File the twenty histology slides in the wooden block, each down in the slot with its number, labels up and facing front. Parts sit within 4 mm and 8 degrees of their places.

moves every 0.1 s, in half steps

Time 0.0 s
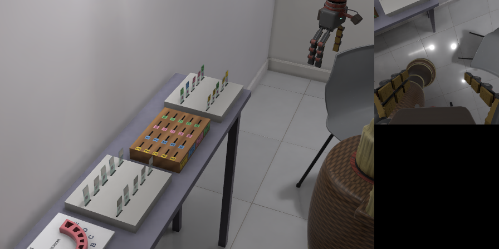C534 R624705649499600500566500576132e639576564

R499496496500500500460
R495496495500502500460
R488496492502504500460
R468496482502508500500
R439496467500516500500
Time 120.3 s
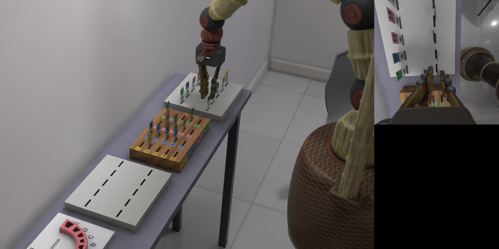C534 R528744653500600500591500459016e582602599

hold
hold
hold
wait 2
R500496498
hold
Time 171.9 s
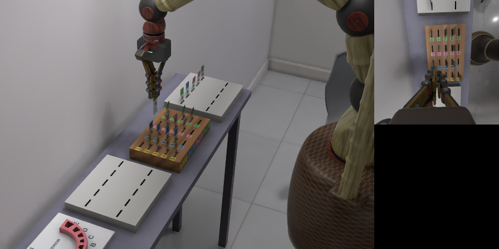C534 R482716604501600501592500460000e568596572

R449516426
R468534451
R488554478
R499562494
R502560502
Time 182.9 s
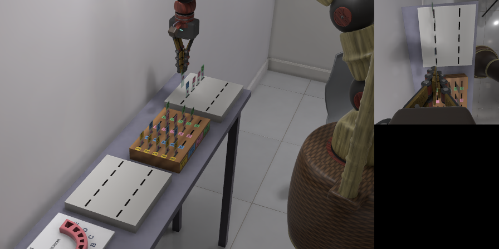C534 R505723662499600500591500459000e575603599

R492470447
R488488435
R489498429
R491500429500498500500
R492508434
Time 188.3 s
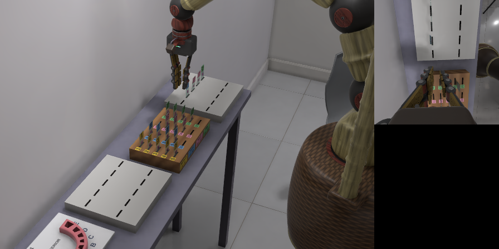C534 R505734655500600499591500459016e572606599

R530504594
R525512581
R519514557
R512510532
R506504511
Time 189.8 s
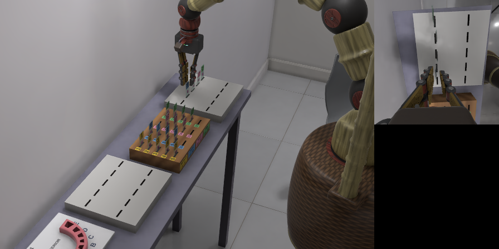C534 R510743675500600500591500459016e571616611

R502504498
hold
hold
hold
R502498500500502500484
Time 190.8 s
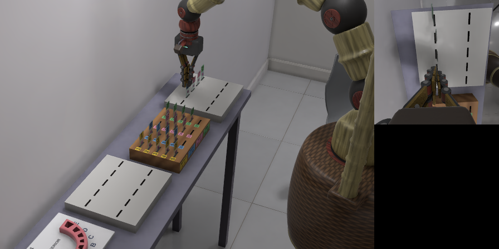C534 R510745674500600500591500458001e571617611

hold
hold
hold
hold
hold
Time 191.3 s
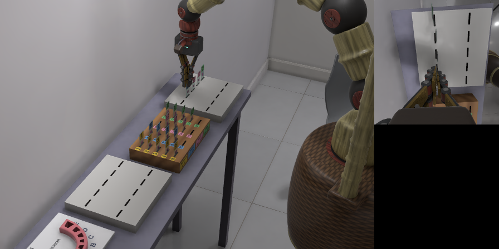C534 R510745674500600500591500458000e571617611

hold
R502494500
R502486500
R502474500
R502450500
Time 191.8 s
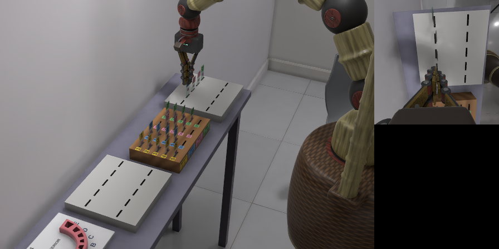C534 R510741674500600500591500458000e572616611

R502426500
R504410497
R503410493
R502426477
R499448453
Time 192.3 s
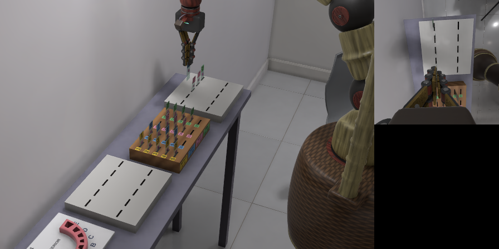C534 R510721671500600500591500459000e577605605

R497470421
R496486395500498500500
R498496380
R499496378
R499496378
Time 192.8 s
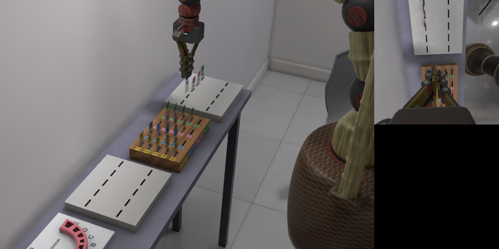C534 R509718645500600501591501459000e580594589

R497498378
R498498380
R498496380
R498496380498498500500
R499500386
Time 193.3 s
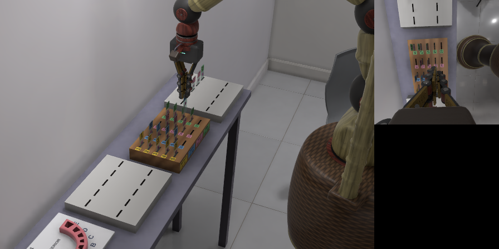C534 R508718608500600501592500460000e584588572

R501510408
R500522435
R500542465496500501500
R500556488
R504556499
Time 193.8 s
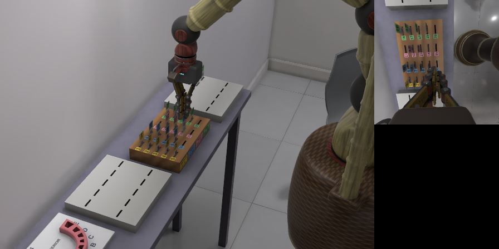C534 R507729596501600500592499460000e581590568

R504546501
R504528499
R504512497
R502500500
hold
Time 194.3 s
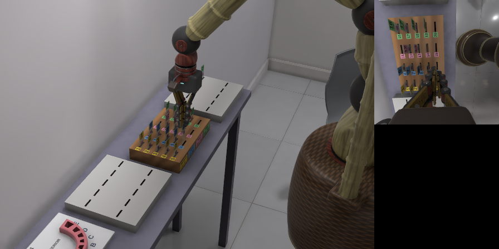C534 R507735596500600500592500460000e577593569

R502498502
hold
hold
hold
R504494499
hold
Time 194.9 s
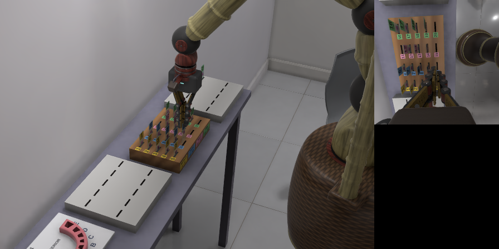C534 R507735596500600500592500460000e577593569

R504496501
hold
hold
hold
R504498499
R504500499
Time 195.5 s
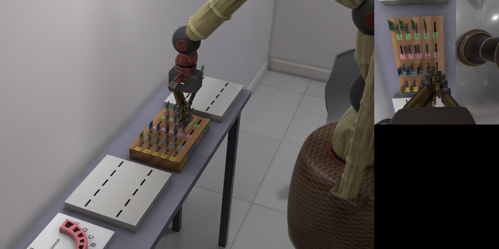C534 R507736596500600500592500460000e577593569

R504504499
R504506499
R504508499
R504508501
R502508502
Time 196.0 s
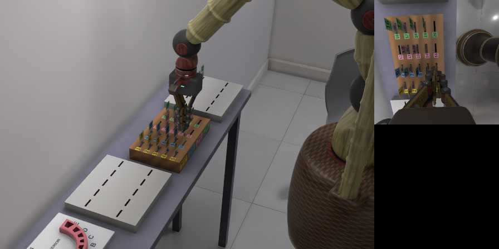C534 R508738596500600500592500460000e576594570

R502508500
R504508499
R504508499
R504508499
R502506500
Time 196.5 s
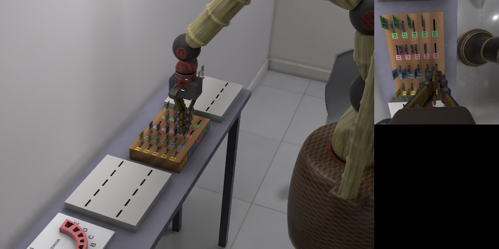C534 R508742596500600500592500460000e575595570

R502506502
R502508502
R504508499
R504504499
R504500499
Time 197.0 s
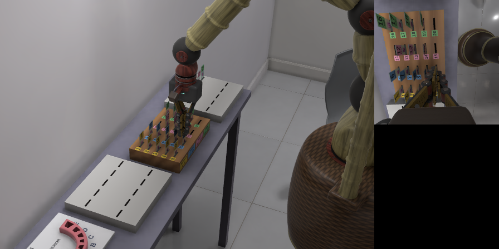C534 R508744596500600500592500460000e573597571

hold
hold
R502498502500500500510
hold
hold
hold
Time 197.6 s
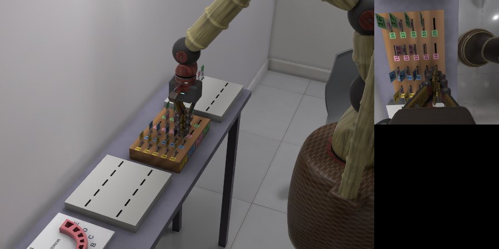C534 R508744596500600500592500460001e573597571

hold
hold
hold
hold
R502490500
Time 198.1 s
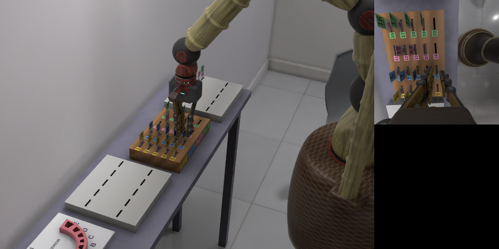C534 R508744596500600500592500460016e573597571

R502482500
R502466502
R505448505
R506448523
R507466550
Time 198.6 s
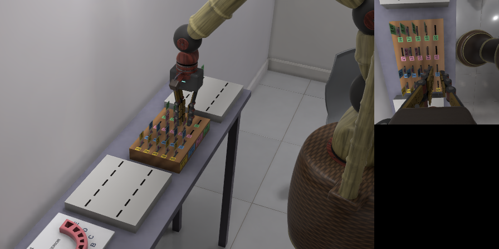C534 R508734599500600500592500460016e578593570

R507484580
R510494606
R512498620
R514496626
R516496625
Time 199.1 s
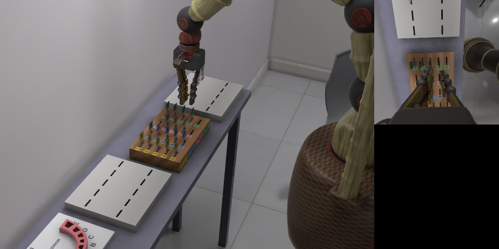C534 R510733626500600499592500460016e578596584

R515498623502502500500
R513498624
R512496626
R514498626
R514502626
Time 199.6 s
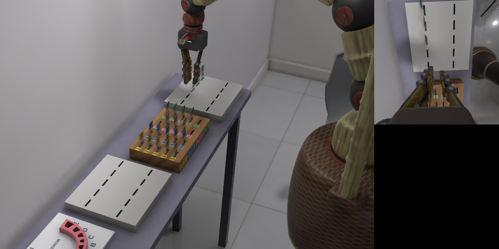C534 R514734664500600499591499459016e576605601

R514508615
R511514602
R508514576502502502500
R506510544
R503502518
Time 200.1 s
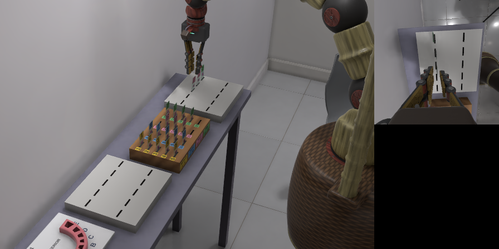C534 R516737686500600499591500459016e575616615

hold
hold
hold
hold
R500498498
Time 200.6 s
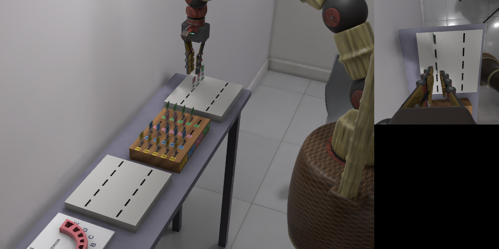C534 R516737685500600500591500459016e575616615

R500498498
R500498498
hold
R502496498
hold
R502500498
R502510498
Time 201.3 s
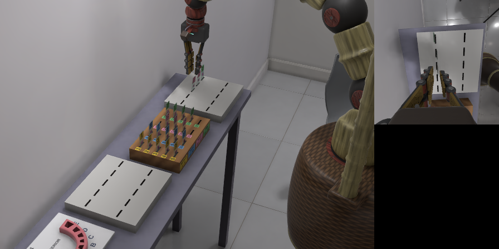C534 R515738685500600500591500459016e575616615

R502518498
R502524500
R502522500
R502516498
R502508498
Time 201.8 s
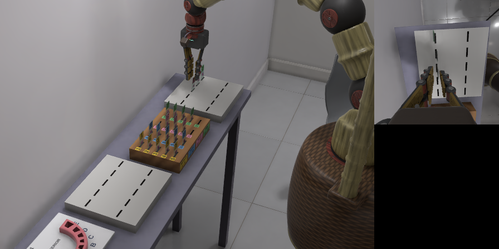C534 R515744685500600500591500459016e574619617

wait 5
R502496500
hold
hold
R504496497
hold
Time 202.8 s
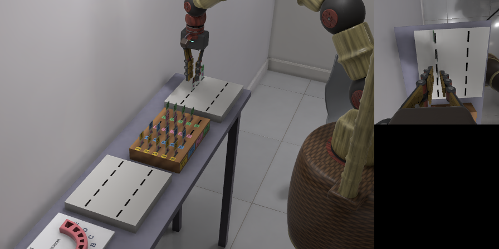C534 R515745685500600500591500459016e574620617

R502496498500500500484
hold
hold
R502496500
hold
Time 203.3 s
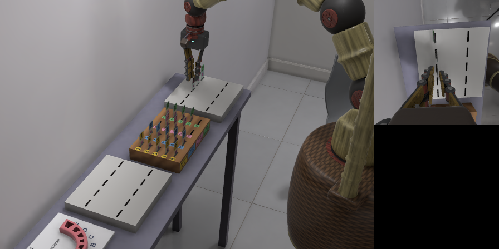C534 R515745685500600500591500459010e574620617

hold
hold
hold
hold
hold
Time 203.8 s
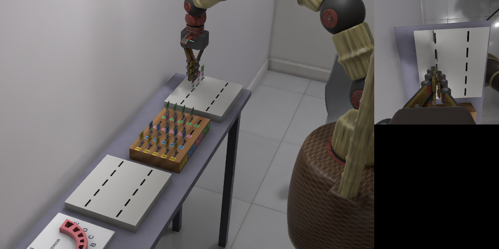C534 R515745685500600500591500459000e574620617

hold
hold
hold
R502488498
R502474498
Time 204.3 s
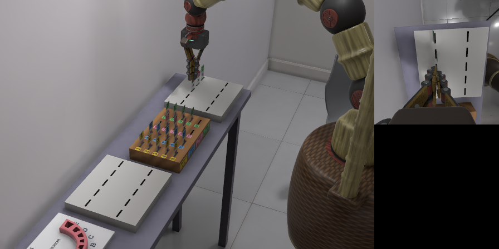C534 R515743685500600500591500459000e574619617

R502448500
R502426500
R502410500
R501410496500500498500
R495424485
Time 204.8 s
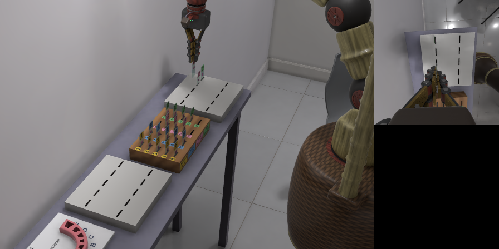C534 R515723685500600500591500459000e577610612

R485446466
R471472434
R458488406500498500500
R450496387
R448496377
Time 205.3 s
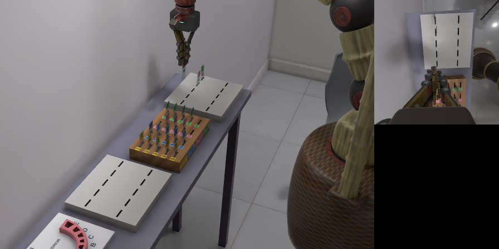C534 R505718663500600501591500459000e576603601

R446496376
R446496378
R447498382498498500500
R450500387
R462510405
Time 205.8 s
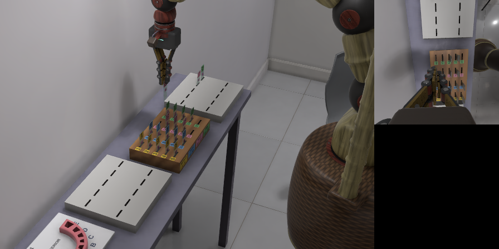C534 R490719630501600501592499460000e570599585

R473522430
R487540462
R496554489498500502500
R502556500
R504546501
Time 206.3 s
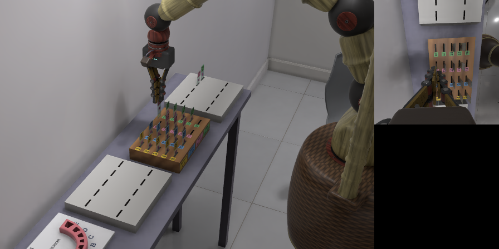C534 R486732623501600500592499460000e565603583

R504528499
R504512499
R504502499
R504498499
hold
hold
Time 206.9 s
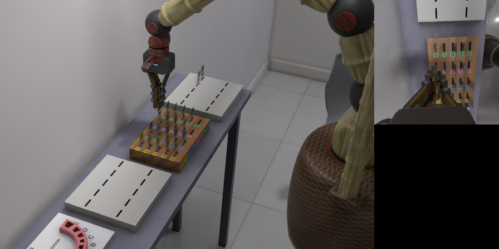C534 R487735623500600500592500460000e564605583

hold
hold
R504496501
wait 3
R502498502
R500502502
R500506500
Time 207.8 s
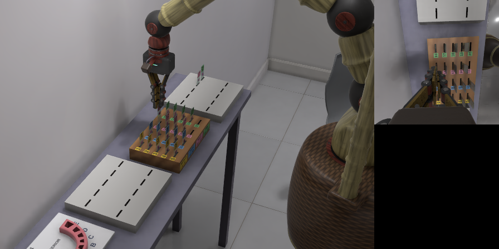C534 R486736623500600500592500460000e563606584

R502506500
R504506499
R504506499
R504508499
R502508500
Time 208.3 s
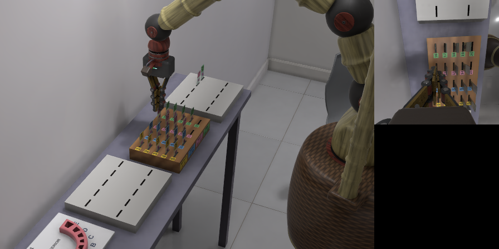C534 R486739623500600500592500460000e562607584

R502508502
R504508501
R504508499
R504508499
R502506500
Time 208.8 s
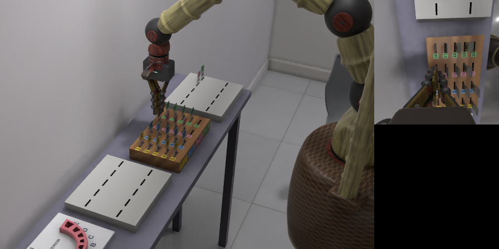C534 R486742623500600500592500460000e561609585

R502506500
R502506500
R504504501
R504500501
hold
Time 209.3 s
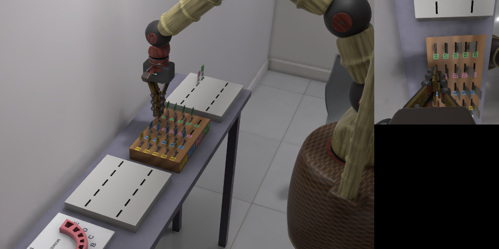C534 R486744623500600500592500460000e561610585

hold
R502500500500500500510
hold
hold
hold
hold
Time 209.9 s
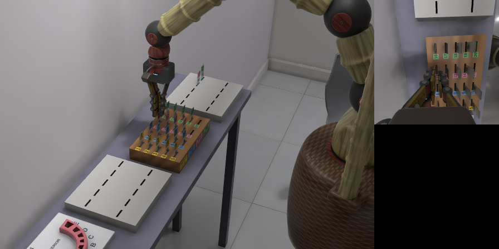C534 R486744623500600500592500460009e560610585

hold
hold
hold
R504490501
R502482502
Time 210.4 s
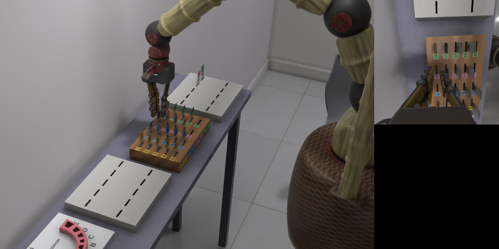C534 R486744623500600500592500460016e561610585

R502466502
R505448505
R514448522
R527466548
R539484578
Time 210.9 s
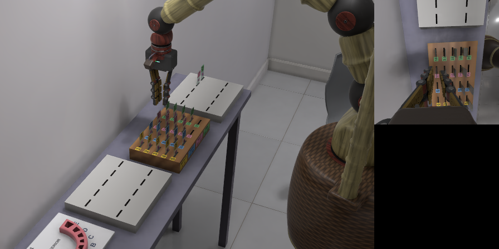C534 R489734628500600500592500460016e565605586

R548494603
R554498616
R560496621
R559496619
R559496619502502500500
